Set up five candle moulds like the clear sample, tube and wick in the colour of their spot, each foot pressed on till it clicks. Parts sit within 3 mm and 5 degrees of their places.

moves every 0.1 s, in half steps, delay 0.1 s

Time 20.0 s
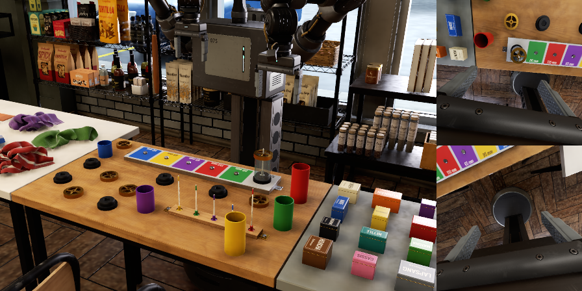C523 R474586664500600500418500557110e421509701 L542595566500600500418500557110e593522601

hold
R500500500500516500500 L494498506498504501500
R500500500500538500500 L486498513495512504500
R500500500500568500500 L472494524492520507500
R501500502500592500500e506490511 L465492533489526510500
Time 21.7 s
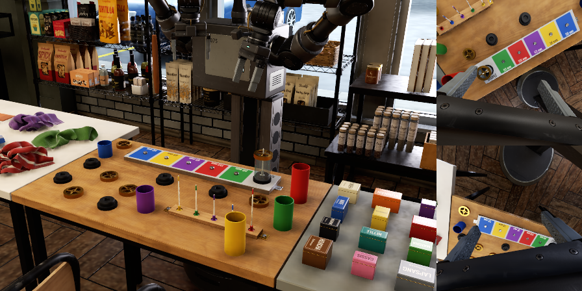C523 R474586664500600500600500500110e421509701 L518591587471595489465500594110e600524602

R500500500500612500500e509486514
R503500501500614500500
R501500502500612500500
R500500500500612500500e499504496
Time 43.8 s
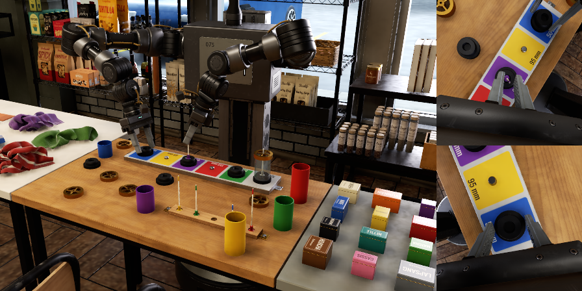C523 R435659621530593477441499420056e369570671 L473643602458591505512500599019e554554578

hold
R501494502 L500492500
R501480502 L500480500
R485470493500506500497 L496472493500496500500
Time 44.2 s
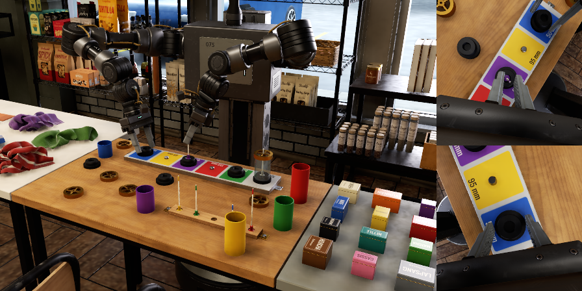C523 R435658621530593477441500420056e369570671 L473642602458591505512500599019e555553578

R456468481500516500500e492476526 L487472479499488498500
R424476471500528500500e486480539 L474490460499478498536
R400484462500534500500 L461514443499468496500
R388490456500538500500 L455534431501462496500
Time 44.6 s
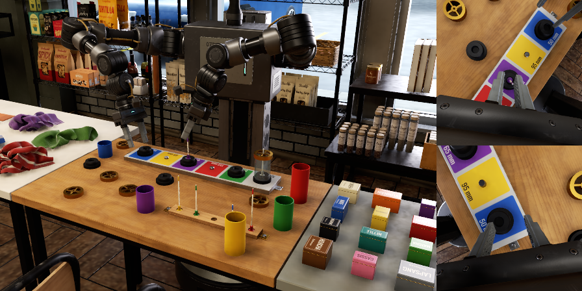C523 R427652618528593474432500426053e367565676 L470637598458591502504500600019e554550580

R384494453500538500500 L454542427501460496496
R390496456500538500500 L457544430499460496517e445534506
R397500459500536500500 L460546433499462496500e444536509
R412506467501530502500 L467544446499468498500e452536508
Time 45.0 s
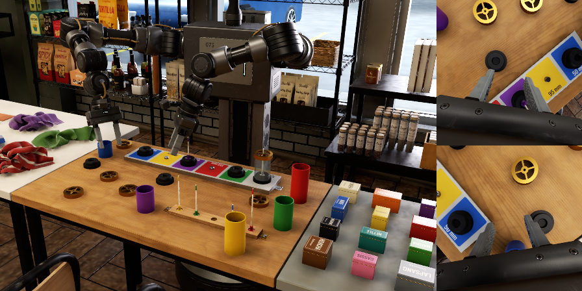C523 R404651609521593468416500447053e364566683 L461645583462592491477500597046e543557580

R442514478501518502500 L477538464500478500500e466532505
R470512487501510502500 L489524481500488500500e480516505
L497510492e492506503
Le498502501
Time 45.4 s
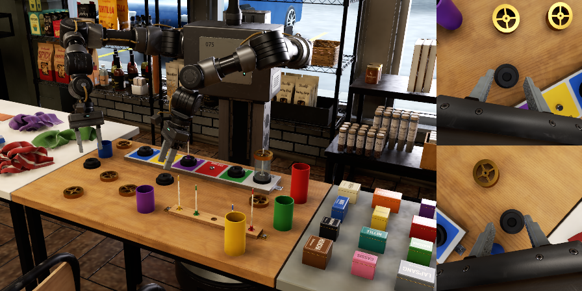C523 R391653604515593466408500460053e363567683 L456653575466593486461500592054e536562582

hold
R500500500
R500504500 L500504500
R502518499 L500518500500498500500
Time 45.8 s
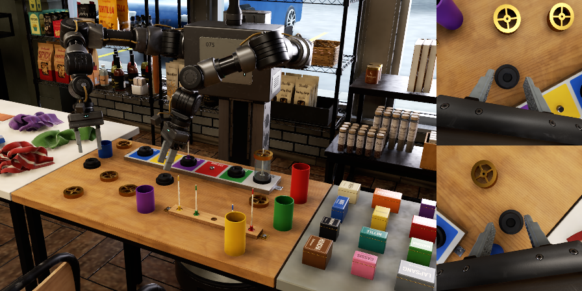C523 R391653604514593466408500461053e363567683 L456653575466593485461500592054e536563582

R502534499 L500534500
R502546499499500498500 L500546500
R499546498 L499546498
R499534498 L500534500
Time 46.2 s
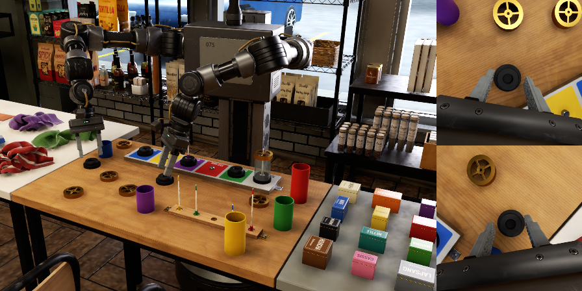C523 R391659604515593466408500461053e363571682 L456659575466593485460500592054e535567581

R500518500e499504498 L501518502
R501506502
hold
L500502500
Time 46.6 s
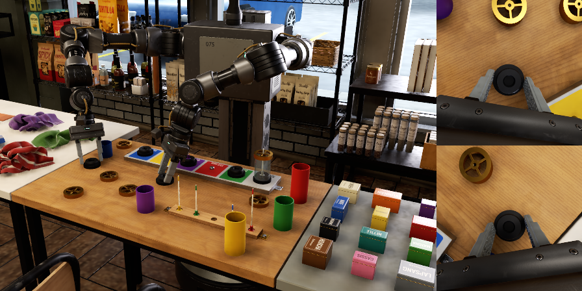C523 R391663603515593465408500461053e363573681 L456663575466593485460500592054e534571581

R500502500500500500481 L500502500500500500480
hold
hold
hold
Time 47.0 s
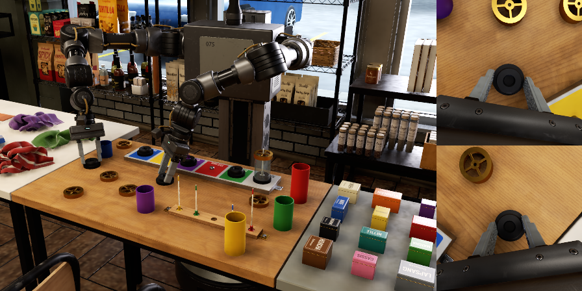C523 R391663603515592465408500461044e363573681 L456663575466593485460500592052e535571581

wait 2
L500500500
R503490501500498500500 L502490499
R509478501 L510476503
R535468505500496500500 L532462514
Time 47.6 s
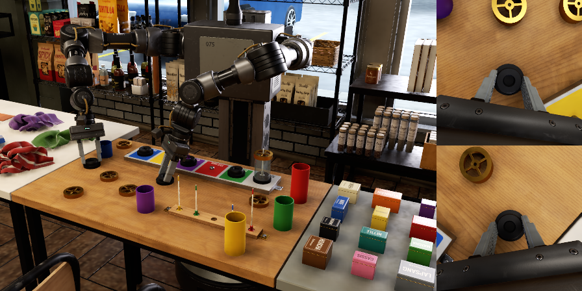C523 R391663604515593465408500460043e363573681 L456663575466593485460500592044e535570581

R566466509500492500500 L562458527e551454489
R593466512500488500500e513476476 L586460536e569454485
R606470512500488500500e519474464 L597462541e578458486
R610474513500488500500 L602466543e580464487
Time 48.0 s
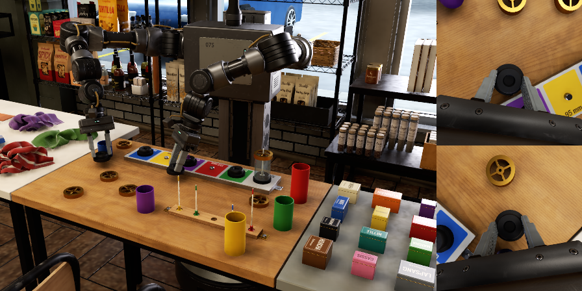C523 R400657605517592466410500457043e364569680 L464656579465593484460500592044e544562579

R610478513500486500500 L602474543e577472490
R610478513500486500500 L592490540e567486492
R610480513500488500500 L575510533e551500493
R612484512502488499500 L550524521
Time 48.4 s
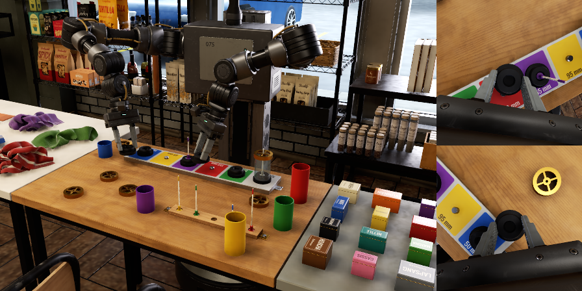C523 R425652608519593467415499448043e370564670 L486650588465593485460500592044e560557577

R610490513502486499500 L524526509
R599502510500488500500 L508518504
R584516509499490498500
R553524507
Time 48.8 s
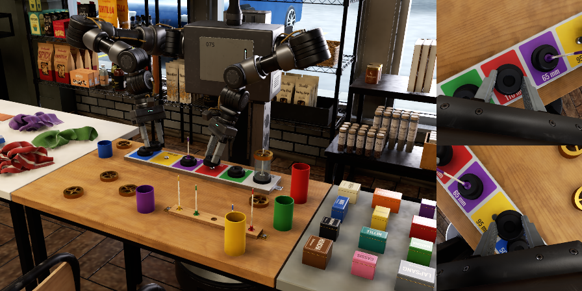C523 R447650610522593470420500441043e381561655 L493654591466593485460500592044e564560575

R527526505500496500500
R507516502 L498500501
R500506500
hold
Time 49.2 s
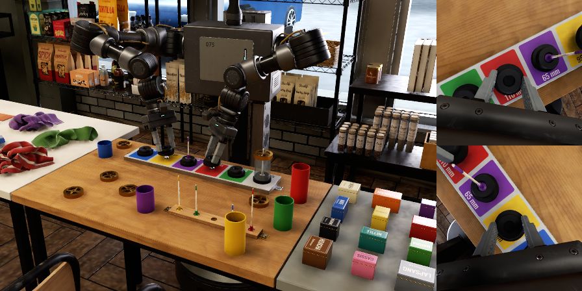C523 R455654611523593470422500438043e385565649 L493654591466593485460500592044e564560575

hold
R502510499 L502508499
R504520499e501510496 L502518499
R502524499 L502526499
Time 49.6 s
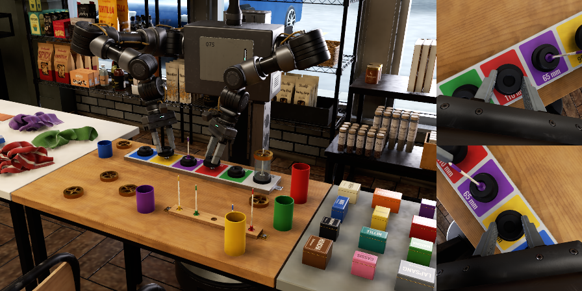C523 R455656611523593470422500438043e385566649 L493655591466593485460500592044e564560575

R502524499 L500526500
R501530502 L500530500
R501536502 L501534502
R501534502 L503536501
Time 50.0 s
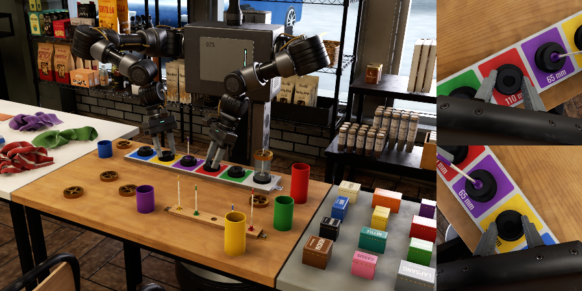C523 R455659611524592470421500438043e385569648 L493659591465592484460501592044e564564575

hold
hold
R501516502 L501516502
R501500502 L501500502
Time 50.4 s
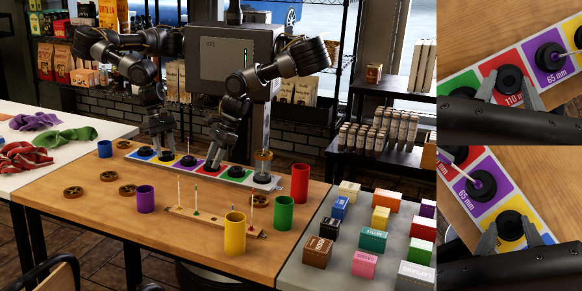C523 R455659611524592469421499438043e385570649 L493659591464592483460501592044e565565574

R501496502 L501496502
hold
hold
R501496502501500497513 L501496502500500500512
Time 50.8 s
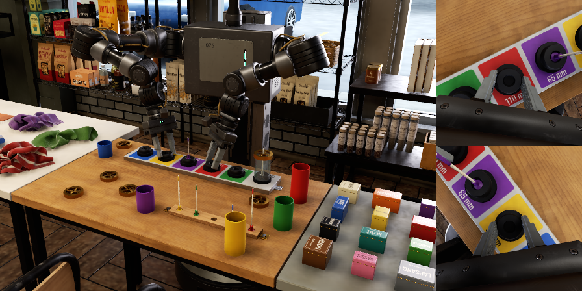C523 R455659611523593470421499438043e386569648 L493659591466593485460500592044e564564575

hold
hold
R501500502500498500500
R500498500 L500498500
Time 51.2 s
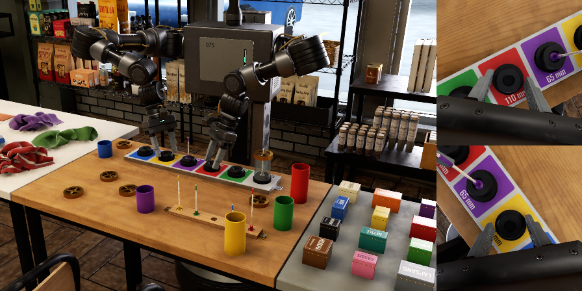C523 R455659611524592470421500438056e385569649 L493659591466593484460500592056e564564575

R500488500 L500490500e501484502
R498474494500502500512 L501478496502500499466
R497468472497504499500 L498466482500500500500
R498468444497506497500e508478497 L494462458
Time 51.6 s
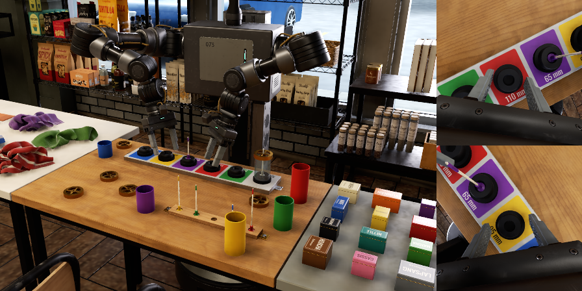C523 R455655610524592470421500438068e385567649 L493656590466593485460500592056e564561575

R495472413494508496500e517488488 L490462429
R494478390494510496500e518494483 L487464407501500502500
R493484382492510494500e524504477 L486466397499500503500
R493484382492510494500 L485468395499500503500
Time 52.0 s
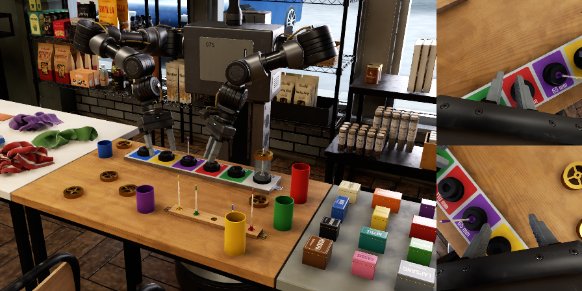C523 R454650592525591465418500443068e388564647 L491648575465592485460500592022e569557576

R491484382492512494500 L483468396499500503500
R491484381492512494500 L482468394499500503500e494492502
R490486379490512495500 L484468393499500503500e484490503
R492486380490512495500 L484470393499500503500e475494502
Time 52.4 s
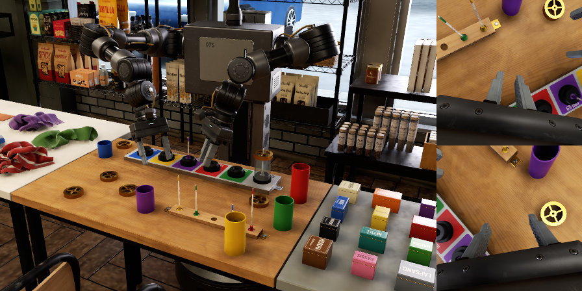C523 R452647567525588459414501449068e395566641 L488641554464592485460500592022e571556576

R492486380490512497500 L485470395497500503500
R492486380490510497500 L485472395
R493492386490510497500 L485478401
R492496397490510497500 L486482410499500503500
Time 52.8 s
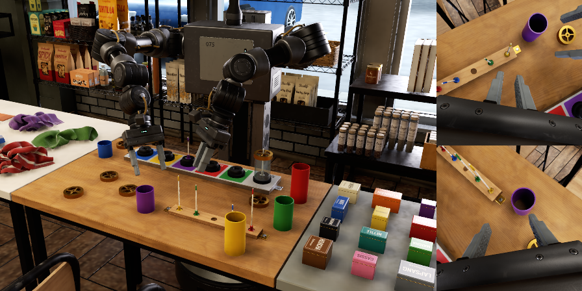C523 R451644543524584452410501456068e407569633 L485635532462591484460500592022e564556576

R493502424493508498500 L489492432
R496508453 L495502460
R499506479 L498504482
R500504494498502501500
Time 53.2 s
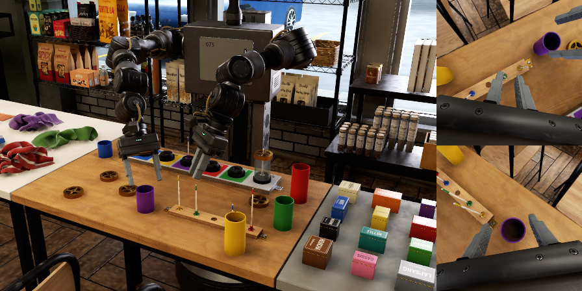C523 R449644529524582448409501460068e420575626 L483634520461591484461499592022e554559577

hold
hold
hold
R500520500 L500516500
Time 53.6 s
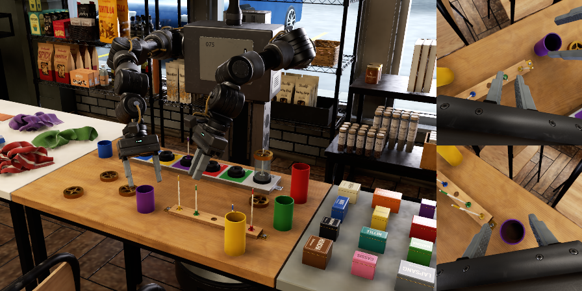C523 R449645529523582447408500460068e421575626 L483634520461591484461500592022e553560577

R500540500e503518497 L501532502
R500556500 L501546502
R500554500 L500544500
R498540501 L500532500
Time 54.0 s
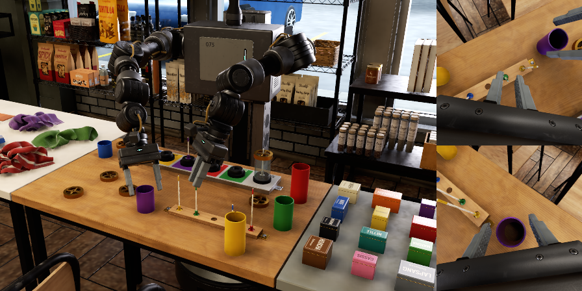C523 R449653529523582448408500460068e422579625 L483641520461591484461500592022e554563576

R498522501 L500520500
R498508501
L501502502
hold
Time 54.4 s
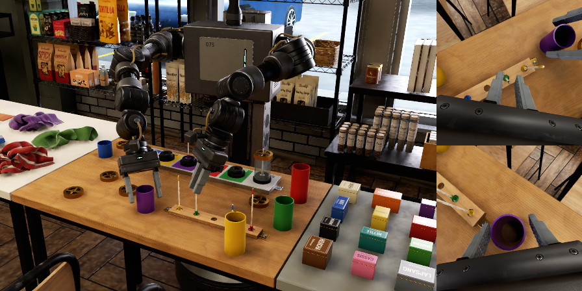C523 R449657529523582447408500460068e423583625 L483645520461591484461500592022e553567576

R502500499500500500478 L500500500500498500478
hold
hold
hold
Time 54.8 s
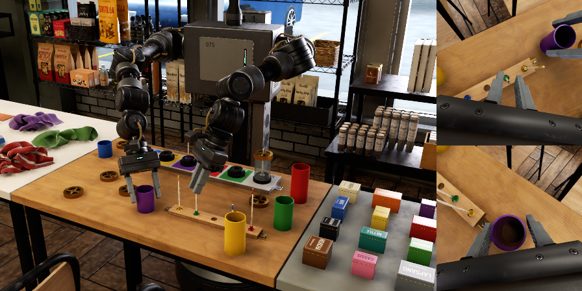C523 R449658528523582447408500460053e423583625 L483645520461591483460500592013e553567576

hold
hold
R501496502500500500495 L501498502
R501486504 L501486502e499484503
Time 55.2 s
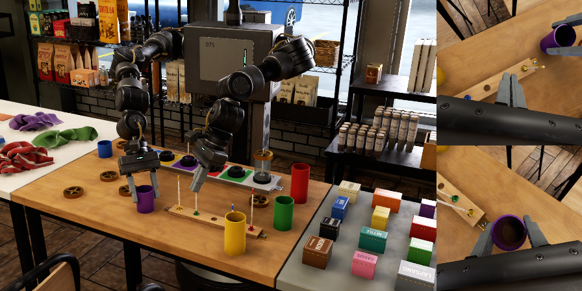C523 R449658528523582447408500460051e423583625 L483645520461591483460500592001e553567576

R504474511500498500500 L504474505500502500500
R512460536500492500500 L513466525498504501500
R524452564500488500500 L525468553500508500500
R534450586500484500500 L536472581500510500500
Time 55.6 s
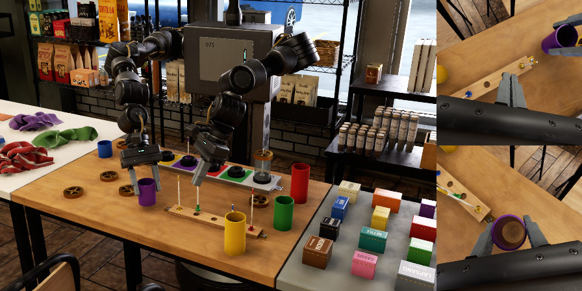C523 R451652533524582448410500457051e419579626 L485640523461591483461500592001e556562576

R537452595500482500500e431450539 L546476596500512500500e592462502
R538454599500482500500e439450538 L552480603500512500500e591464507
R541456600502482499500e447454537 L550484603500514500500e584470511
R541456602502482499500e455460536 L551486605502514499500e578480511
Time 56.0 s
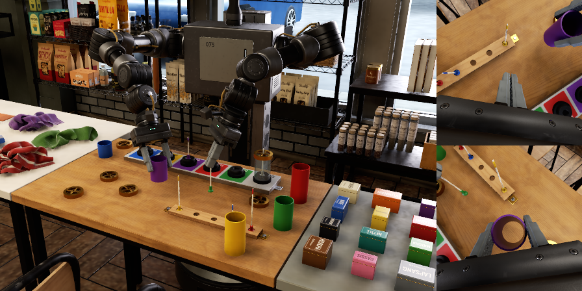C523 R458642552530582451415499447051e404569634 L494636542460591486469501595001e574555576

R540458603502480499500e461462535 L549486606502514499500e573480515
R539458601502480499500e467462533 L551486605502512499500e567480517
R540458603502482499500e472464531 L551488605502512499500e561484517
R540458603500482500500e478464529 L549492599502512499500e555488517
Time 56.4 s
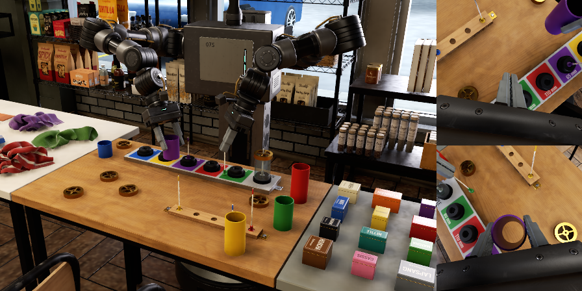C523 R465635570536582455422500438051e396561641 L503633561459590489477501597001e589550579

R539464601500482500500e481466525 L543496589502512499500e546492516
R539472594502482499500e488470521 L531504565502510499500
R533484584502484499500e494482513 L517508538
R525512559502486499500e495502504 L508510518
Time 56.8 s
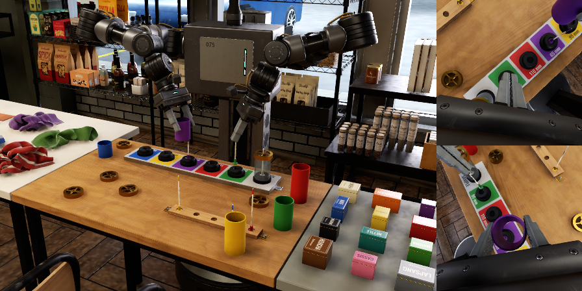C523 R474627593541582460431499428051e392554647 L512632580458591493485501599002e599549582

R514540533502488499500
R508568516502488499500
R502578506500488500500
R501568502500490500500
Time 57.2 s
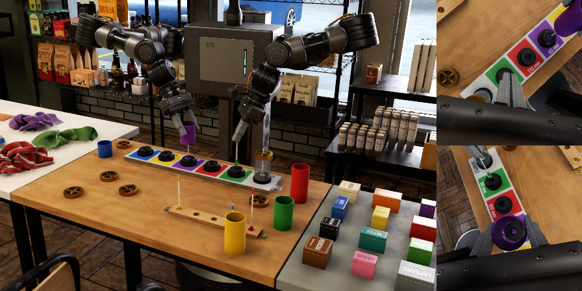C523 R477636599545582464437500422051e391559646 L513633581458591494485500599002e600549582

R500544500
R501520502500498500500
hold
R500500500
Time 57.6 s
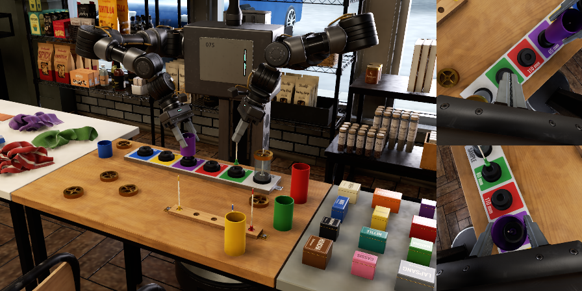C523 R477644599546582466440500420051e390568645 L512633581458591494485500599001e600549582

hold
hold
R501510502 L500510500
R501520502 L500518500
R500526500 L499522498
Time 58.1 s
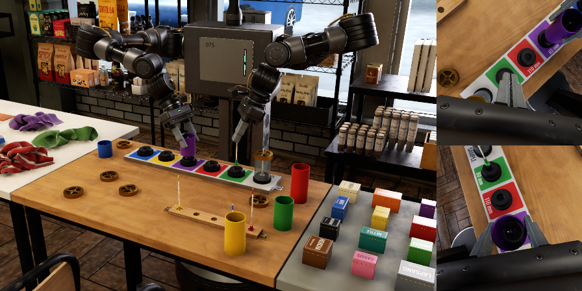C523 R477644599546582466440500420051e390568644 L512633581458591494485500599002e600550582

R500524500e499512498 L499520498
R500520500 L500516500
R498518501 L501512502
hold
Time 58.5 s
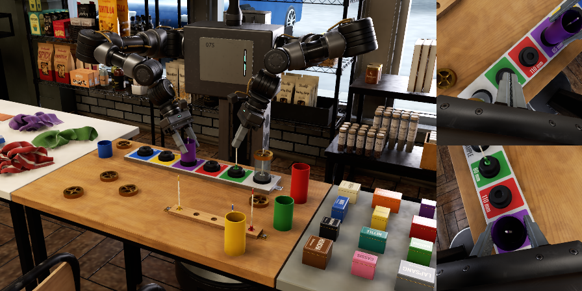C523 R477650599546582466440500420051e390572644 L512638581458591494485500599001e599553581

hold
hold
L500490500
L500482500
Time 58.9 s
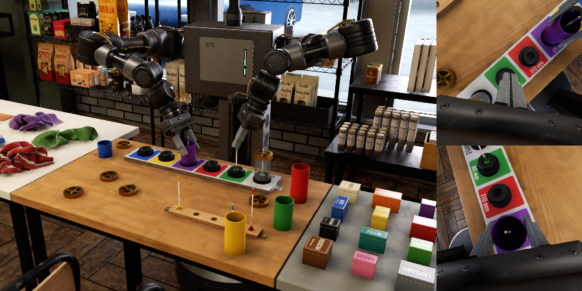C523 R477651599546582466440500420051e390573644 L513639581458591494485500599002e599553581

L500478500
L498484501
L498490501
hold
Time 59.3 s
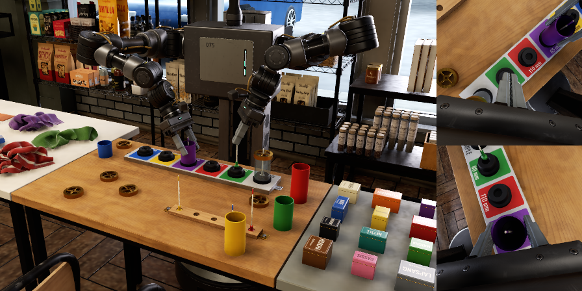C523 R477651599546582466440500420051e390573644 L513635581458591494485500599002e600551582

hold
hold
L500504500
L500510500
L500514500
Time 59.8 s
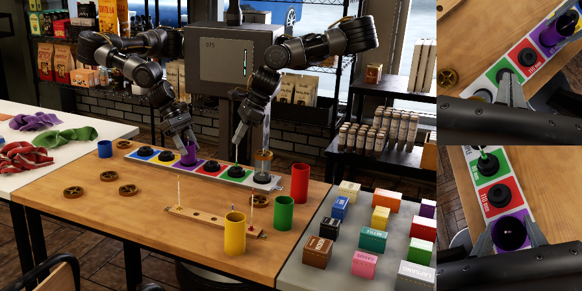C523 R477651599546582466440500420051e390573644 L512635581458591494485500599002e599551582

L500516500
L500514500
L498512501
hold
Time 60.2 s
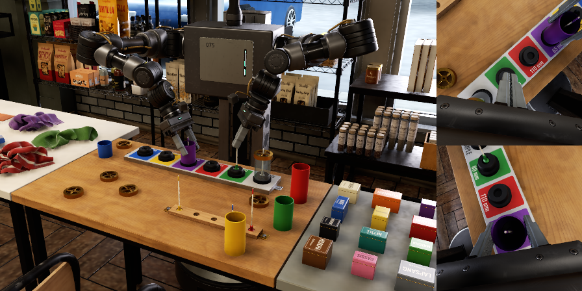C523 R477651599546582466440500420051e390573644 L513638581458591494485500599002e599553581

hold
hold
R498500501500500500516 L501502502500500500517
hold
hold
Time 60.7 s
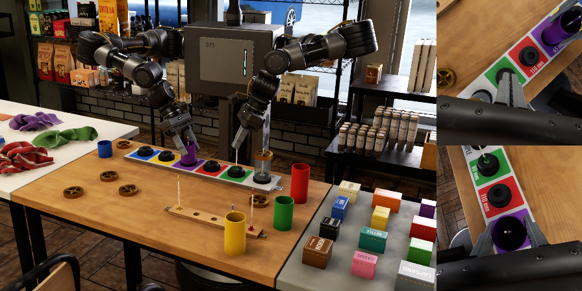C523 R477651599547582466440500420051e390573644 L513639581458591494485500599010e599554581

hold
hold
hold
R501494502 L500492500
R501482502 L500478500e500478506
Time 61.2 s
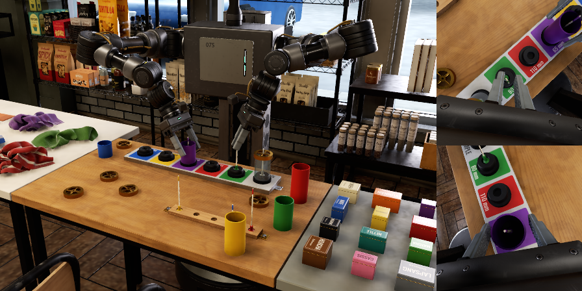C523 R477651599546582466440500420067e390573644 L513639581458591494485500599019e599554581

R500460500 L499466492500498500500
R500436500 L502460474500494500500
R493430498501502502500 L505466446500490500504
R483442493501504502500 L508474413500484500500
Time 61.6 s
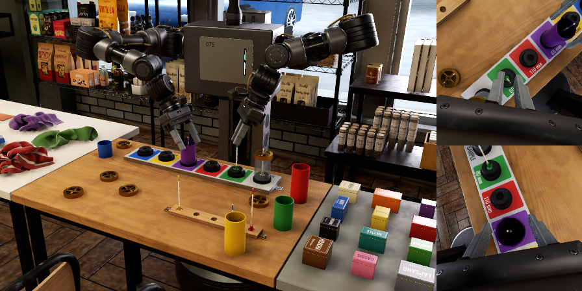C523 R477644600546582466440500420067e390567645 L513633579458591493483500599019e600549582

R457468487503510503508 L509484391500480500500
R429492478504516505500e474480530 L510488382500478500500e489500498
R404506472506520506500 L509490378500478500500
R394514469506522506500 L509490378497476499500
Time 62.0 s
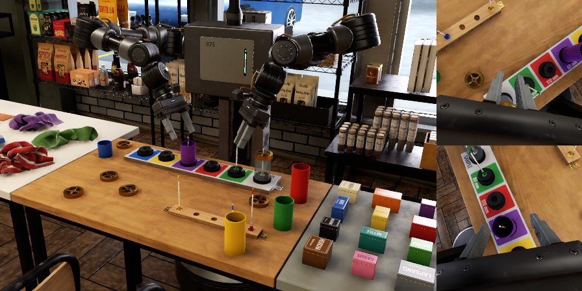C523 R469636597542583464435500424075e387560649 L515629558460591488471499596023e600549582

R392518468507524508500 L510494380497476499500
R392520468507524508500 L511494380498478501500e460504488
R392520468509524508500 L513494377500478500500
R392520469508522506500e484500520 L511494380498476501500
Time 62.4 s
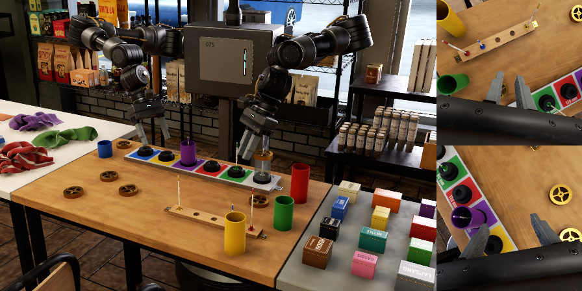C523 R447639590532587462424500435075e380561656 L517627533462591482456500590023e594550580

R392524469508524506500 L510496382497476499500
R393528471508524506500 L510500387497478499500
R402538474508522506500 L506504407498484501500
R414546477508522506500 L506512437500488500500
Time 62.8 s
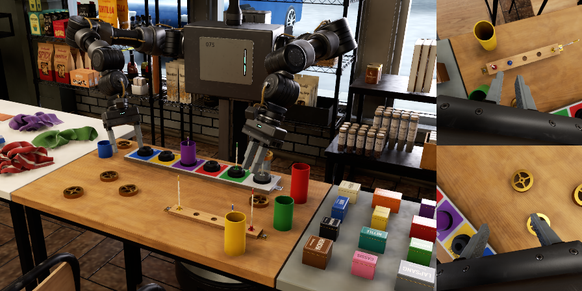C523 R425644584522590464414501449075e377562659 L519626509466591476442500582023e580554577

R437548484506518504500 L503512467
R467538490503510503500
R489524498501504502500
R497510499 L500498500
